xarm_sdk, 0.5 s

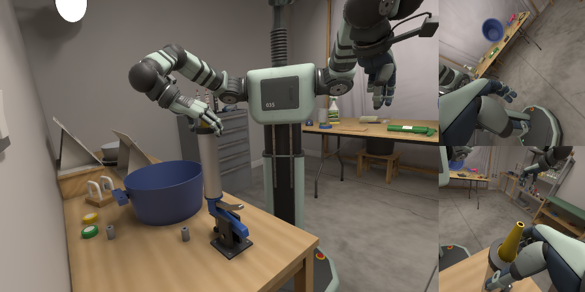R 494 -186 337, -50 9 -86, 19 98 0, 80, tips 13 -7 104, 18 85 106, 3 85 105, -11 86 102. L 488 223 377, -1 -1 -100, 87 -49 0, 46, tips 13 -10 104, 20 -69 105, 5 -68 105, -8 -34 56. Base. Camera 1052 32 433, -92 -30 -24, -29 95 -10
right.set_servo_cartesian([493.9, -186.5, 337.2, -179.9, -30.5, 169.1])
right.set_gripper_position(839)
right.move_thumb(13.1, -7.0, 104.4)
right.move_index(17.9, 84.9, 105.6)
right.move_middle(3.3, 85.5, 105.1)
right.move_ring(-11.0, 86.1, 102.0)
left.set_servo_cartesian([488.3, 223.4, 376.8, -179.8, 0.7, 60.4])
left.set_gripper_position(488)
left.move_thumb(12.5, -9.6, 104.2)
left.move_index(19.9, -68.6, 105.3)
left.move_middle(5.3, -68.4, 104.8)
left.move_ring(-8.1, -33.8, 55.5)
base.move(0.0, 0.0, 0.0)

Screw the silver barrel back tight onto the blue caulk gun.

right.set_servo_cartesian([494.2, -185.8, 337.0, -179.8, -30.5, 169.0])
right.set_gripper_position(664)
right.move_thumb(12.6, 2.7, 104.6)
right.move_index(17.9, 82.9, 105.6)
right.move_middle(3.4, 76.0, 105.0)
right.move_ring(-10.9, 75.5, 101.9)
left.set_servo_cartesian([488.6, 223.8, 376.5, -179.8, 0.7, 60.4])
left.set_gripper_position(490)
left.move_thumb(12.4, -9.7, 104.2)
left.move_index(19.9, -68.8, 105.3)
left.move_middle(5.3, -68.5, 104.8)
left.move_ring(-8.2, -33.9, 54.8)
base.move(0.1, 0.0, 0.0)
